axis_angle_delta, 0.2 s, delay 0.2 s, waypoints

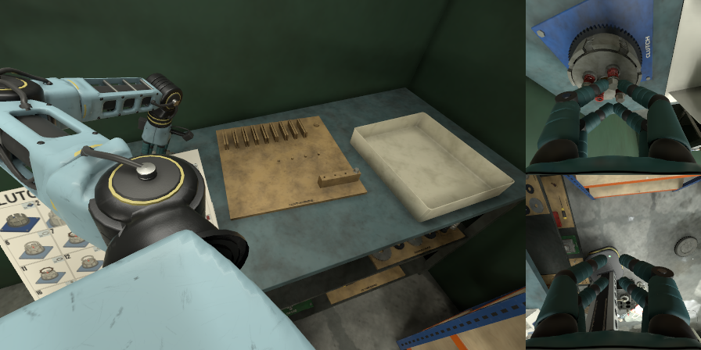R 434 -259 274, 0 0 -100, -30 -95 0, 15, tips 19 -16 131, 19 15 131, -19 16 131, -19 -16 131. L 95 686 124, -34 19 -92, -53 -85 2, 9, tips 19 12 130, 19 -13 131, -19 -6 128, -19 7 128. Base. Head 58 49. Camera 93 67 638, 34 56 -75, 85 -52 0

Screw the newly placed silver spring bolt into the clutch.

right position: 0.1 0.0 0.0; thumb: 0.0 0.0 0.0; index: 0.0 0.0 0.0; ring: 0.0 0.0 0.0
left position: 0.0 0.1 0.0; rotation: -0.03 -0.04 -1.00 2.9; gripper: 1.7; thumb: 0.0 0.4 0.0; index: 0.0 -0.3 -0.1; middle: 0.0 -0.5 0.1; ring: 0.0 0.5 0.1
base: 0.0 0.0 -0.1
head: -0.1 0.0
